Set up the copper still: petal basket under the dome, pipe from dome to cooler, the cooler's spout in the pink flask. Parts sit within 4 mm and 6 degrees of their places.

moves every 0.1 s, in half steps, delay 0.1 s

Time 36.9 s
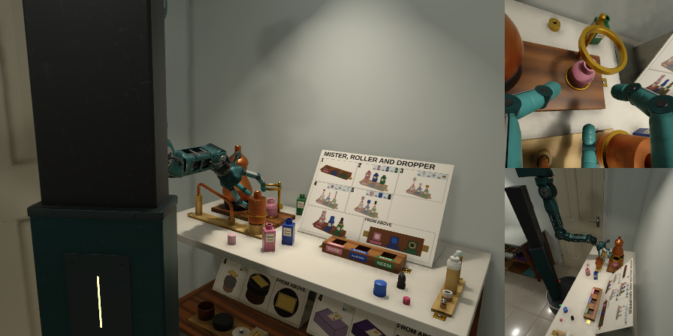C513 R500596559568566530544495411068t500453653i535520653m465520653e437547469

R498448464484514556500
R510454459480514560500
R517464454478514561500
R525468447478512561500
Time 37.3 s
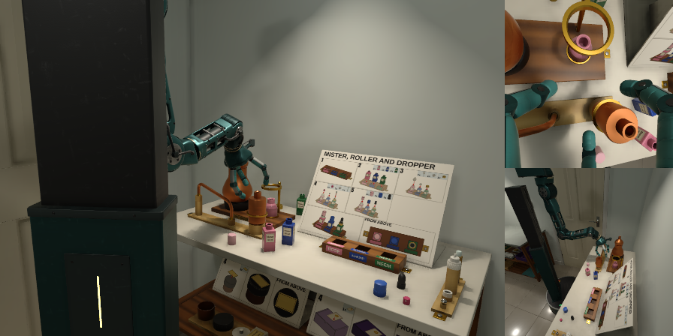C513 R498585551536592514536501407086t500448652i544526652m455526653e442546474

R528474443481510554500
R524482445486506540500
R517490452491504525500
R511502471495502513500
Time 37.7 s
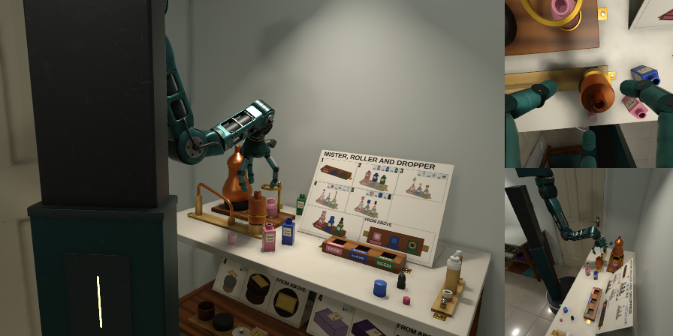C513 R502580539504600502530500405086t500448652i544526652m455526653e456542481

R505510487
R500508498
hold
hold
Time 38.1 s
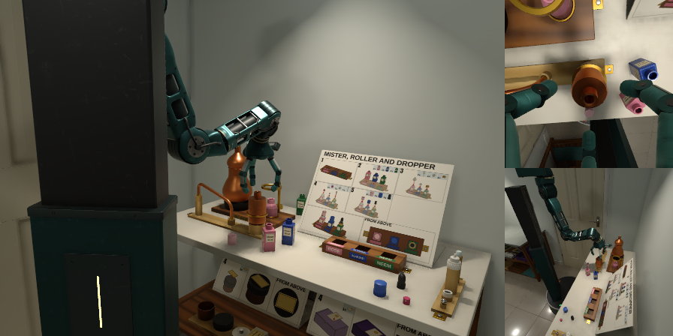C513 R503581536500600500529500404086t500448652i544526652m455526653e458542481

hold
R502512498498500500500t500503500i498499500m502499500
R502526498t500505500i496497500m504498500
R500540498t500505500
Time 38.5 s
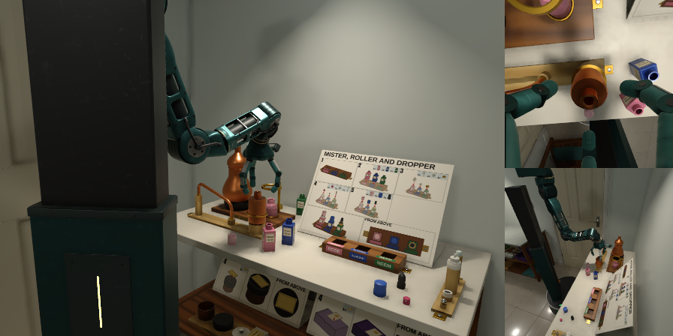C513 R503582536500600500529500404086t500449652i544526652m456526653e457542481

R500546500t500505500i496498500m504497500
R500540500t500505500i496498500m504497500
R500526500t500505500i496498500m504497500
Rt500505500i496498500m504497500
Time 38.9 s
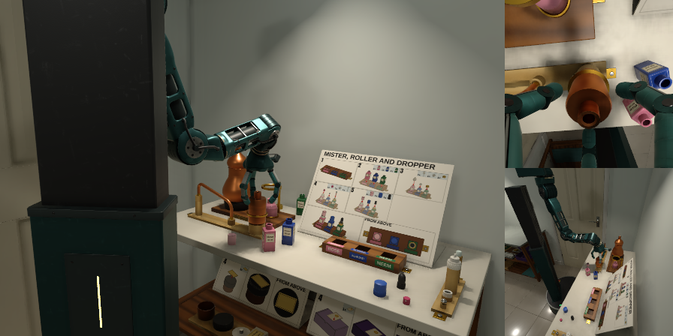C513 R503592536500600499529499404073t500456652i539523652m461523653e456542480

R500502500t500505500i496498500m504497500
Rt500505500i496498500m505497500
R500500500t500505500i496498500m505497500
Rt500505500i496498500m505497500
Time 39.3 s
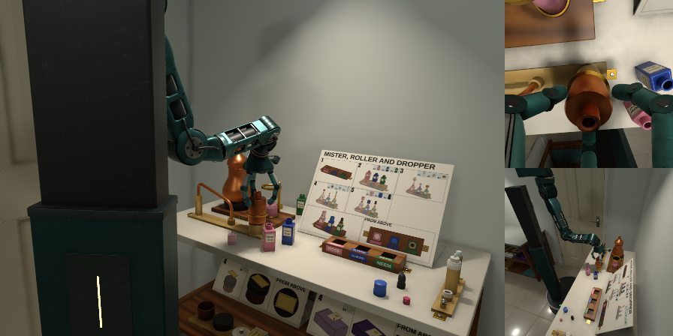C513 R503593536500600499529499404062t500462652i535520652m466520653e456542480

Rt500505500i496498500m505497500
Rt500499500i496498500m505497500
Rt500499500i496498500m501500500
Rt500505499i495497499m505497498
Rt500515496i485491495m516491494
Rt500522492i475486489m526485488
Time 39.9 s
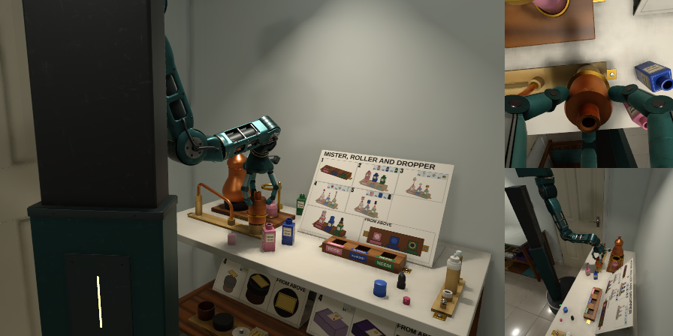C513 R503593536500600500529500404053t500465653i531518653m470517653e456542480

Rt500523491i472484487m528484486
Rm528484486
hold
R500496500i473485487
R500484500
R502468500
R502454500
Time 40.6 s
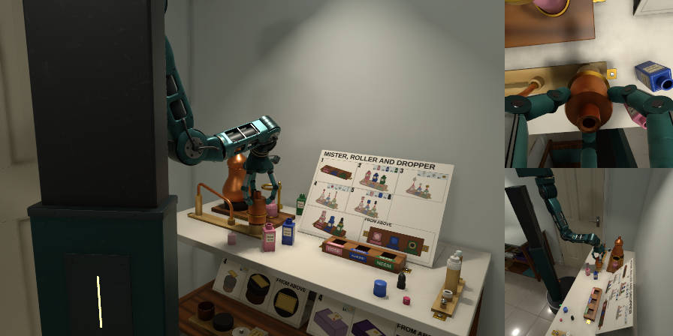C513 R503592536500600499529499404051t500467652i530517652m471517652e456542480

R502442504
R506430517
R512422535500498500500
R520418554500494500500
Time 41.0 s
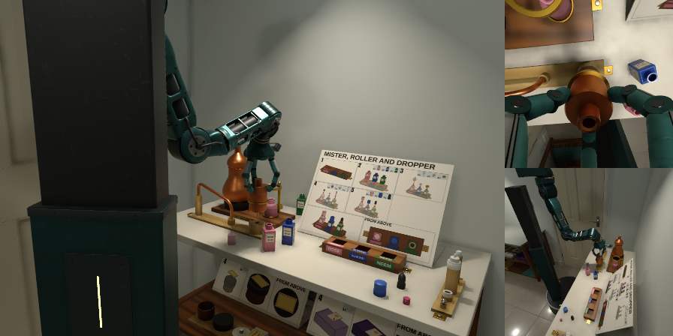C513 R504580537500600500529500404050t500467652i530517652m471517652e459541482

R525422568500492500500
R531432581500492502500
R531444585500492502500
R529466583500494500500
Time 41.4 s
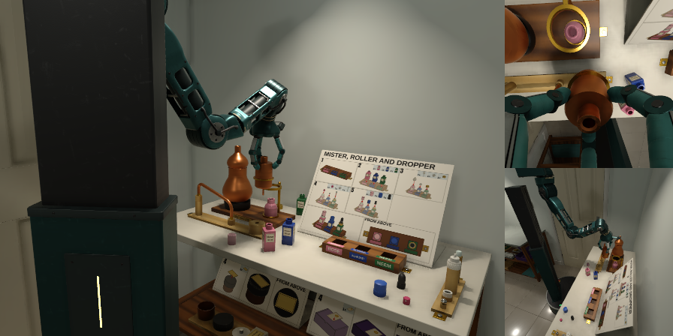C513 R509564551500600499534500406050t500467652i530517652m471517652e470532494

R528488578502494500500i473486487m528485487
R523516564i473486487m528485487
R517534550502498498500i473486487m528485487
R511538529i473486487m528485487
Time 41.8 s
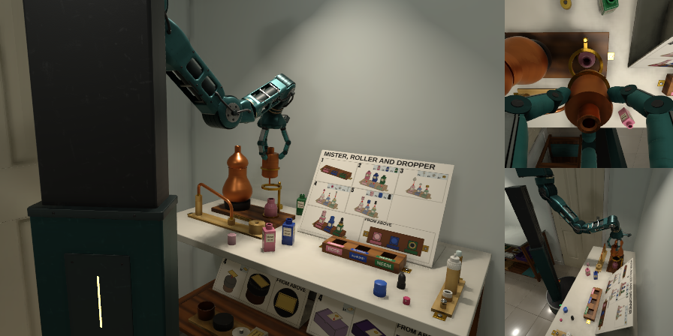C513 R515561567499600499538500407050t500467652i529517652m471517652e477521506

R505530512i473486487m528486487
R500516500i473486487m528486487
R500504498i473486487m528486487
Ri473486487m528486487
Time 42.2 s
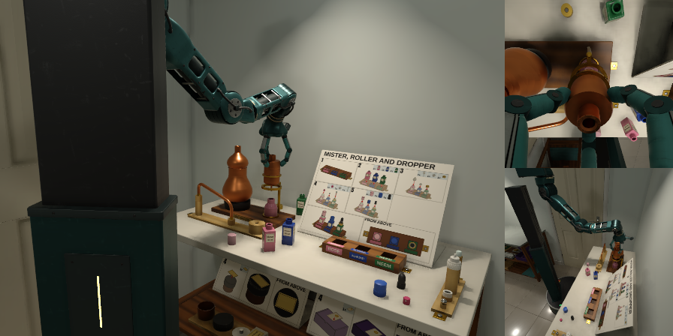C513 R517568571500600499538499408050t500467652i529517652m471517652e478519508

Ri473486487m528486487
R500500500i473486487m528486487
R498510500i472486487m528486487
R498518498i472486487m528486487
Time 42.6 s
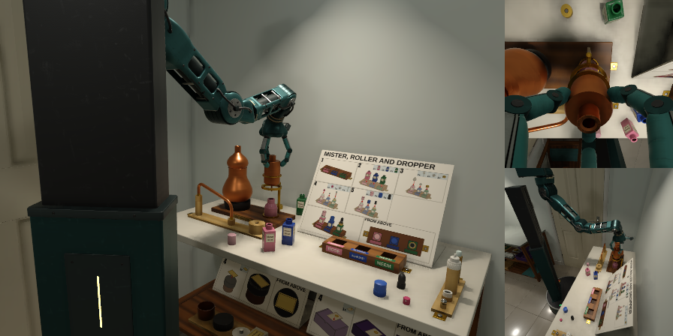C513 R517568572500600500538500408050t500467652i529517652m471517652e478519508

R498526498i472486487m528486487
R500530498i472486487m528486487
R500528498i472486487m528486487
R500520500i472486487m529486487
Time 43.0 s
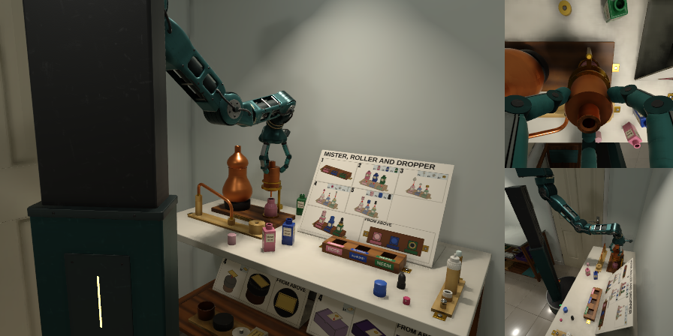C513 R517575571500600500538500408050t500467652i529517652m471517652e477520508

R500514500i472487487m529486487
R500510500i472487487m529486487
Ri472487487m529487487
Ri472487487m529487487
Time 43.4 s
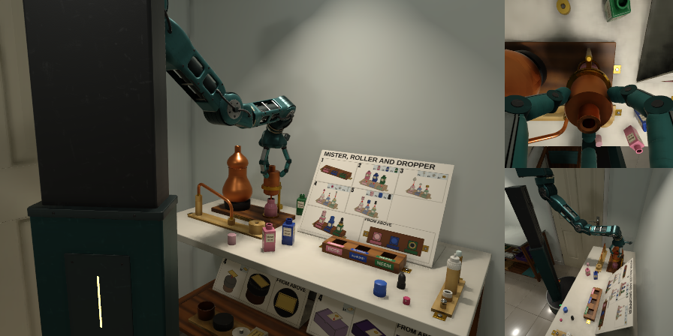C513 R517578571500600500538500408050t500467652i529517652m471517652e477520508

Ri472487487m529487487
Ri472487487m529487487
R498502500t500517494i478490491m522490491
Rt500506499i492496498m508496498
R500500500t500499500i501500500m499500500
R500500500t500499500
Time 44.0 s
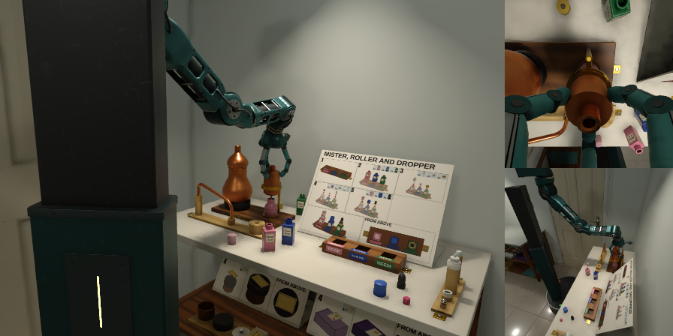C513 R517578571500600500538500407051t500466652i530517652m471517652e477520508

Rt500498500i501501500m499501500
Rt500498500i501501500m499501500
Rt500495500i504503500m495503500
Rt500493500i506504500m493504500
Rt500495500i505503500m495503500
